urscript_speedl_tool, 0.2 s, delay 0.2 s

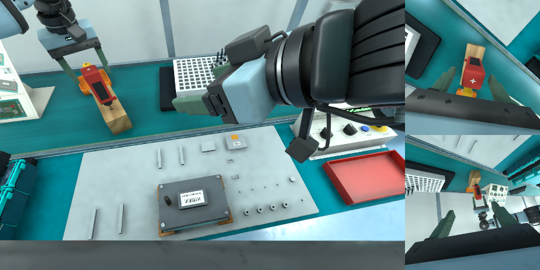R 0 175 214, -65 57 51, -62 0 -78, 84. L -313 303 431, 0 100 1, -83 1 -56, 75. Base. Head 0 54. Camera 516, 0 81 58, 100 0 0

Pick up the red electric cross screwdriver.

speedl(in_tool([0.000, 0.000, 0.000, 0.00, 0.00, 0.00]), a=5) # right
rq_move(60) # right
speedl(in_tool([-0.001, -0.001, 0.042, 0.00, 0.00, 0.00]), a=5) # left
rq_move(81) # left
set_base([0.000, 0.000, 0.00])
set_head([0.00, 0.00])
